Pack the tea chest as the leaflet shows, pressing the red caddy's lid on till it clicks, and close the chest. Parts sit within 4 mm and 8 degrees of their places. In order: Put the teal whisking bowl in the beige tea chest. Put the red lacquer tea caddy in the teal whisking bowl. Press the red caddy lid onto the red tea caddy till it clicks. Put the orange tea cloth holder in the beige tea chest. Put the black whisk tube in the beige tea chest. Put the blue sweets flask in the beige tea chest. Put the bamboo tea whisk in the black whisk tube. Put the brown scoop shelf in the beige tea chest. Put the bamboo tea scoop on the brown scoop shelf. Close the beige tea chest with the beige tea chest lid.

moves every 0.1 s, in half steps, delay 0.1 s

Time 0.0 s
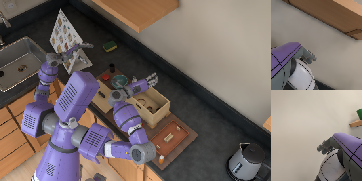C552 R514785497527538588593466487096t515488623i521606624m504606625r487607622e510798394 L429815568594531486475534409096t515512623i521394624m504394625r487393622e347876535

hold
E510499
E536497
E568494
E592492
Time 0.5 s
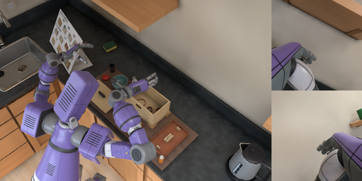C552 R514785496527538588593466487096t515488623i521606624m504606625r487607622e510798394 L429815568594531486475534409096t515512623i521394624m504394625r487393622e347876535

E598491
E582493
hold
hold
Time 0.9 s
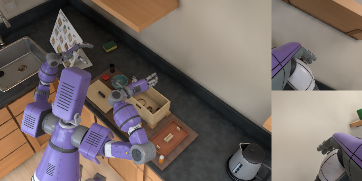C552 R514785497527538588593466487096t515488623i521606624m504606625r487607622e510798394 L429815568594531486475534409096t515512623i521394624m504394625r487393622e347876535

hold
hold
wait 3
B499499498
B495497488
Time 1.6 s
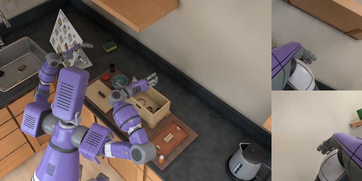C552 R514785496527538588593466487096t515488623i521606624m504606625r487607622e510798394 L429815568594531486475534409096t515512623i521394624m504394625r487393622e347876535

B489492472
B483488455
B477484443
B474482435
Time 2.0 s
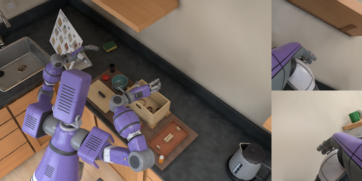C552 R519785483534538586592466480096t515488623i521606624m504606625r487607622e508798381 L440815561593531479469534412096t515512623i521394624m504394625r487393622e356876534

B473482433
B474483436
B478486446
B484489459
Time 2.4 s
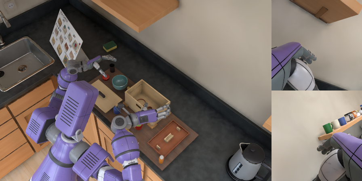C552 R529785445549538578586466462096t515488623i521606624m504606625r487607622e498798348 L466815537587531462452535419096t515512623i521394624m504394625r487393622e378876528

B491493475
hold
hold
hold
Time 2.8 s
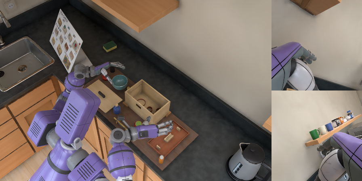C552 R530785428556538574583466455096t515488623i521606624m504606625r487607622e492798334 L476815525583531454445535424096t515512623i521394624m504394625r487393622e387876523

hold
hold
hold
hold
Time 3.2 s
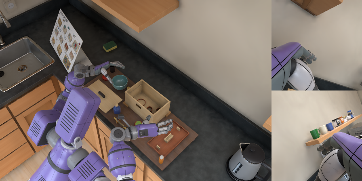C552 R530785430556538574583466455096t515488623i521606624m504606625r487607622e492798335 L475815526584531455446534423096t515512623i521394624m504394625r487393622e387876524

hold
hold
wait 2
Ri501500500m501500500r500484501
Ri502500500r500456492
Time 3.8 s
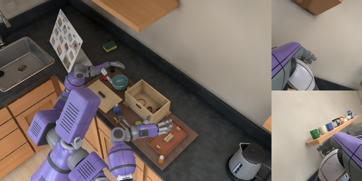C552 R530785430556538574583466455096t515488623i521606624m504606625r487606622e492798335 L476815526584531455446534423096t515512623i521394624m504394625r487393622e387876524

Ri502500500m502500500r502439465
Rr503454448
hold
hold
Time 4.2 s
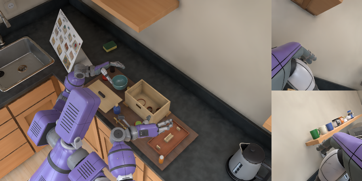C552 R530785430556538574583466455096t515488623i523606624m506606625r490540579e492798335 L476815526584531455446534423096t515512623i521394624m504394625r487393622e387876524

Rr500499494
Rr500501495
Re484490496
Re466478491
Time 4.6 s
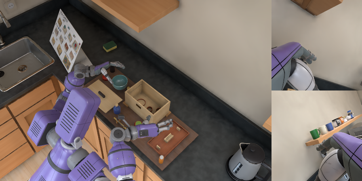C552 R530785430556538574583466455096t515488623i523606624m506606625r490540567e492798335 L476815526584531455446534423096t515512623i521394624m504394625r487393622e387876524

Re453472490
Re449470491
Re443468494
R501504501499498499500t500503501i500494501m500497500e449476494 L497502503501500501500
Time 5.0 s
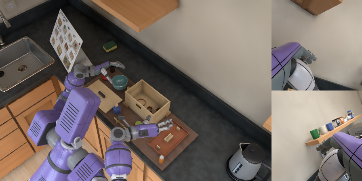C552 R530785430556538574583466455096t515488623i523606624m506606625r490541566e483793333 L476815526584531455446534423096t515512623i521394624m504394625r487393622e387876524

R507518501493488496500t500509501i500488501m500491500e487510484 L486508514503504508500
R516536501487478493500t500512501i500486501m500488500e527550470 L473512524506508514500
R525556503482466490500t500512500i501488500m500488500e558588462 L463516534507510518500
R531568506479458487500t500511500i501489500m500488500e569618462 L456522541507510524500
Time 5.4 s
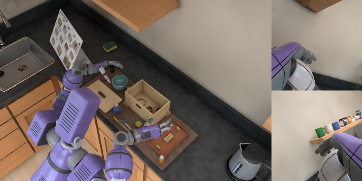C552 R532791430549541577586460468080t515498624i523592626m506596625r490541566e480794329 L471817529579538452440532427096t515512623i521394624m504394625r487393622e384874525

R531572509477456486500t500512500i500489500m500488500e564628471 L452522542508512525500
R530574513476454484500t500514500i500489500m500488500e541610479 L452522542510512524500
R528572514476452484500t500512500i500488500m500488500 L453522544508512523500
R528570511475456486500t500510500i500493500m500488500 L455522542507512524500
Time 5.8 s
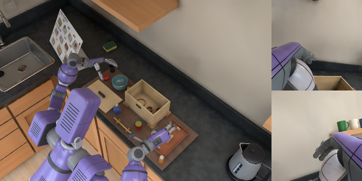C552 R538806433526551582585448505050t515514624i524577626m506581625r490541566e492819322 L461823538567554449429525434096t515512623i521394624m504394625r487393622e377868527

R525558506480466489500t500509500i500494500m500495500 L462520532507510521500
R520548506484472490500t500502500m500495500 L470514527507506516500
R516544507486474491500t500503500 L476512524506506514500
R520542509486474491500i500497499 L473514524504508516500
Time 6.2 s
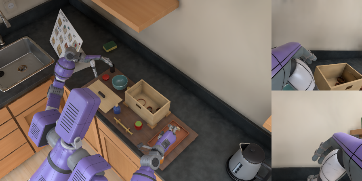C552 R542819434510561579575444534034t515522624i524570626m506571625r490541566e489819321 L452827545555565448422518440096t515512623i521394624m504394625r487393622e374862529

R520544514484472490500t500509499i499495499m500496499r500500498 L469516528506508517500
R513550524482468487500t500501500i500501500m500499500r500500501 L466518531507508518500
R497556542479462484500i500502500r500500501 L466520534507508518500
R484564564476458484500 L457522539508510523500
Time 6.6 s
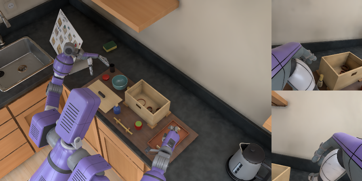C552 R545829438498569572561444556027t515526624i524568625m506568625r490541566e497826324 L445831551543573447417510446096t515512623i521394624m504394625r487393622e373857530

R470556580477464486500t500499500 L462520535507510521500
R459544589482474487500 L470514527506508517500e487468501
R447528592486484489500 L484508515
R440518590490490490500 L491502506
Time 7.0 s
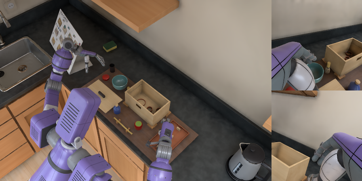C552 R537841455490580559540449576030t515524624i524569625m506569625r490541566e514848342 L437835558529581448413500451096t515512623i521394624m504394625r487393622e372850531

R437512593492492491500
R437510593493494493500
R439510589494494494500e524512601
R437512590493494493500e518504603
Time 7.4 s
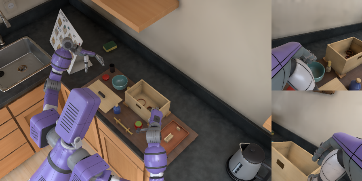C552 R524844474491584553532452581030t515525624i524569625m506569625r490541566e523856364 L437835558529581448413500451096t515512623i521394624m504394625r487393622e371850531

R436510592493494493500e512500606
R437510590494494494500
R437512590493494493500
R437512590493494493500
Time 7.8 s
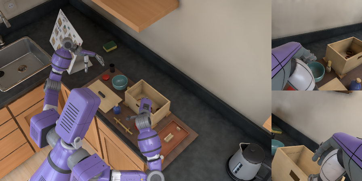C552 R510846494493587548526455585030t515525624i524569625m506569625r490541566e526857386 L437835558529581449413500451096t515512623i521394624m504394625r487393622e371850531

R437510590494494494500
R437510590494494494500
R439510589493494493500
R439510589493494493500e464478592
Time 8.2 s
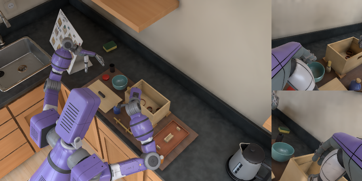C552 R497849513495590543520459589030t515525624i524569625m506569625r490541566e521855409 L437835558529581449413500451096t515512623i521394624m504394625r487393622e371850531

R436510592493494493500e457472590
R437510590494494494500e454466582
R440510587494494494500e449470576
R442512586494496494500e440472576
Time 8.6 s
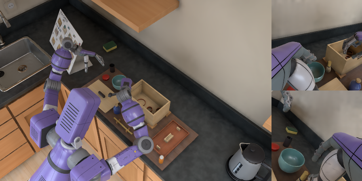C552 R483851532498593538514463592030t515525624i524569625m506569625r490541566e513849429 L437835558529581449413500451096t515512623i521394624m504394625r487393622e371850531

R452510573496496493500
R464506552499496496500
R484502527499498499500
R497500508
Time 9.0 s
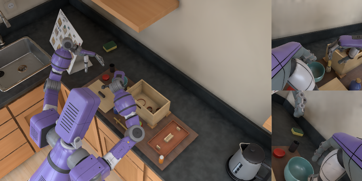C552 R474853546500594534510466594030t515525624i524569625m506569625r490541566e501844442 L437835558529581449413500451096t515512623i521394624m504394625r487393622e371850531

hold
R500500500
R500502500
R500516503
R501536507
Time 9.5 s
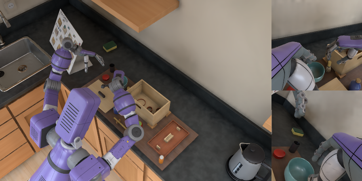C552 R474853547500594534510466594030t515525624i524569625m506569625r490541566e500844443 L437835558529581449413500451096t515512623i521394624m504394625r487393622e371850531

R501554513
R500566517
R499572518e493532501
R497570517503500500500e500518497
